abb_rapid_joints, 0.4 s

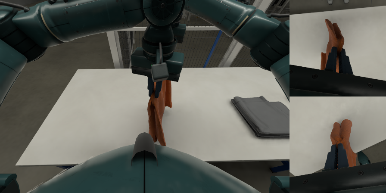R joints 97 17 -78 69 91 -105 -111, 543 -84 1183, 1 1 -100, -29 -96 -1, 4. L joints 101 10 -78 105 104 -100 80, 338 -29 1184, 0 0 -100, 29 96 0, 7. Torso joints 496. Base. Head 0 48. Camera 108 0 1422, 67 0 -74, 0 -100 0
T_ROB_R: MoveAbsJ [96.9,17.2,-78.3,68.8,91.1,-104.7,-110.9], vmax, fine, tool0;
T_ROB_R: g_MoveTo 3.7;
T_ROB_L: MoveAbsJ [100.9,10.4,-78.3,104.6,103.9,-100.4,79.8], vmax, fine, tool0;
T_ROB_L: g_MoveTo 7.4;
Set_torso [496.4];
Set_base [0.0,0.0,0.0];
Set_head [-0.1,48.1];

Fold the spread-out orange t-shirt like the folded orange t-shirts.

T_ROB_R: MoveAbsJ [101.7,18.2,-81.1,67.2,95.3,-105.3,-99.7], vmax, fine, tool0;
T_ROB_R: g_MoveTo 0.0;
T_ROB_L: MoveAbsJ [106.1,17.4,-79.6,104.2,108.7,-100.7,60.3], vmax, fine, tool0;
T_ROB_L: g_MoveTo 4.1;
Set_base [0.0,-0.2,0.0];
Set_head [-0.2,48.1];
